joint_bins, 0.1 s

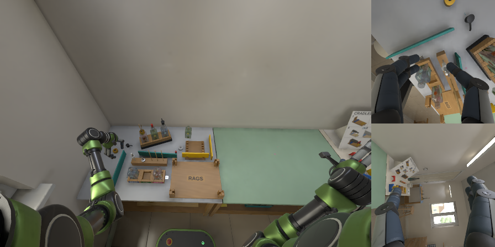R joints 53 0 141 1 -88 0, 393 -624 508, 61 -79 4, -2 3 100, 126, tips 0 -75 146, 12 74 147, -12 74 147. L joints 32 18 87 34 -85 123, 558 441 187, -3 -1 -100, 88 -48 -2, 53, tips 0 36 145, 12 -35 147, -12 -35 146. Torso joints 725. Base. Camera 112 3 969, 66 2 -75, 3 -100 0

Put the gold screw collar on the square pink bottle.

128 128 128 128 128 128 255 128 128 128 128 128 128 128 128 128 128 139 114 118 142 145 109 128 128 128 128 128 128 128 128 128 128 128 128 128
